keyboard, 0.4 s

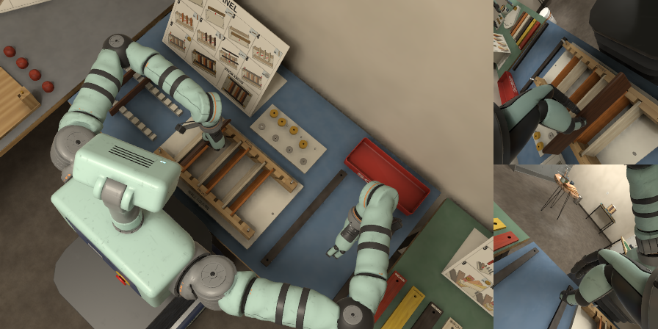R 310 1257 202, 0 100 0, -67 0 -75, 35, tips 13 15 104, 18 63 105, 3 63 106. L -48 1328 516, -32 90 29, -67 -43 60, 0, tips 13 -31 104, 13 -48 105, 5 -38 55. Base. Camera 2305, 5 95 32, 100 -5 0

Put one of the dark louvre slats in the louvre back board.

L> d27 f33 s22 i3 j3
